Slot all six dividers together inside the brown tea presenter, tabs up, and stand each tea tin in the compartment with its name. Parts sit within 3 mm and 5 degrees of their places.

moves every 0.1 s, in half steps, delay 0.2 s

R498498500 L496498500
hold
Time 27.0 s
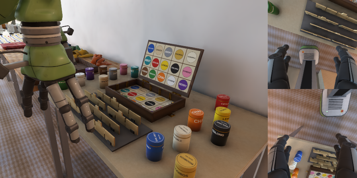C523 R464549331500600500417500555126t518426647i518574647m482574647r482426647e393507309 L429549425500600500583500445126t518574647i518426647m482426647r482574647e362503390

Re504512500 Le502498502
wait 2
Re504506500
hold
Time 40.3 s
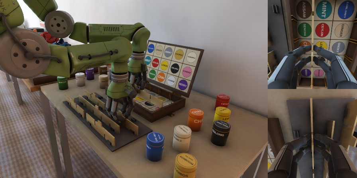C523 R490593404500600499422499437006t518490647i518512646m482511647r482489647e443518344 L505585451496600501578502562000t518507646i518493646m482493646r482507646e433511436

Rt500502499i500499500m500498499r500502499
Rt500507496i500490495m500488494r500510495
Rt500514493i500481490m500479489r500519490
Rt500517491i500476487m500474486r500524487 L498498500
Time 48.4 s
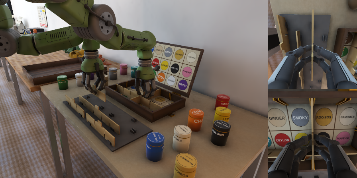C523 R517592450503600498564496423000t518494646i518508646m482508646r482493646e474507390 L458581443501600500578500562000t518507646i518493646m482493646r482507646e383527426

R500496500t500498500i500501500m500501500r500499500 L514488505502514500500
R500484500t500498500i500502500m500502500r500498500 L516492505500516500500
R498466498t500494500i500505500m500505500r500494500 L516492505500516500500
R498450498t500493500i500507500m500507500r500492500 L516494505500516500500
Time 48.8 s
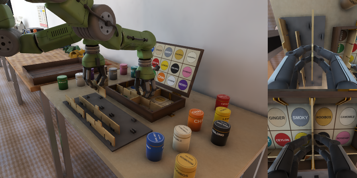C523 R517592450503600498564496423003t518491647i518510646m482510647r482491647e474507390 L460577444501600501582499557000t518507646i518493646m482493646r482507646e386527426

R496440496500502502500t500494500i500505500 L514496503500518500500
R488446483500512502500 L514498505500518500500
R477462466500522500500 L516500505502516500500m500523488r500477487
R468482453500532500500 L516500505502516500500
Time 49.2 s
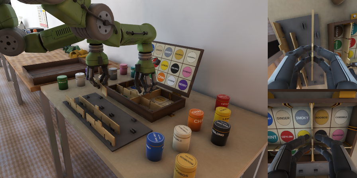C523 R516583450503600498563497423015t518484647i518516646m482516647r482484647e472506388 L464576446500600500588499547000t518507646i518493646m482493646r482507646e390526427

R465494447500536500500 L514498503502516500500
R463500444500538500500 L514498505500516498500
R463500444500538500500 L516498505500516498500
R463500444500538502500 L516498505500518500500
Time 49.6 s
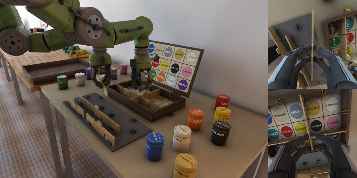C523 R511578442503600499547497412017t518483647i518517646m482517647r482483647e466509379 L467576447500600501593500536000t518507646i518493646m482493646r482507646e393526428

R463502444500538502500 L517500508502520500500
R461500444500540500500 L525498510502526498500
R461500444500538500500 L533500513502534498500
R463500444500538500500 L537498513500538500500
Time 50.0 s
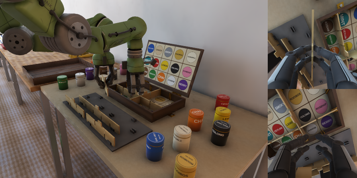C523 R504578431502600499521498402017t518483647i518517646m482517647r482483647e459513368 L471576448500600501597499524000t518507646i518493646m482493646r482507646e396526429

R463502444500538502500 L539498516502540500500
R463500444500538502500 L539498516502540500500
R463500444500538500500 L539498516502540500500
R463500444500538500500 L537498515502540498500
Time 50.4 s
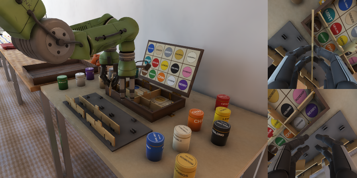C523 R496578419502600499494499400017t518483647i518517646m482517647r482483647e451514356 L478576451501600502600499498000t518507646i518493646m482493646r482507646e404524431

R461500446500538500500 L537498515502540498500
R461500446500538502500 L537500515502540500500
R461500444500538502500 L539498516500540500500
R463500444500538500500 L541498518500540500500
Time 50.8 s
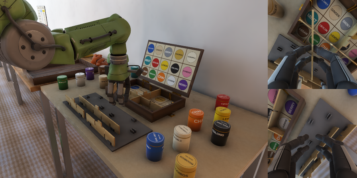C523 R489578408502600499467500406017t518483647i518517646m482517647r482483647e444515345 L486576455501600503595500470000t518507646i518493646m482493646r482507646e411522433

R463500444500538500500 L543498518502540498500
R463500446500538502500 L547498518502540498500
R463500446500538502500 L548498520502540500500
R464500451500534500500 L548498520502536500500
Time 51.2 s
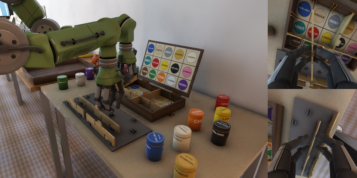C523 R481578397501600500443500418017t518483647i518517646m482517647r482483647e436513334 L495576458501600503583501444000t518507646i518493646m482493646r482507646e420518436

R470500457500528500500 L545500518502532498500
R482500474500518500500e480500478 L527504511e522484506
L510510505500506498500e512494503
R496500500 L498512502
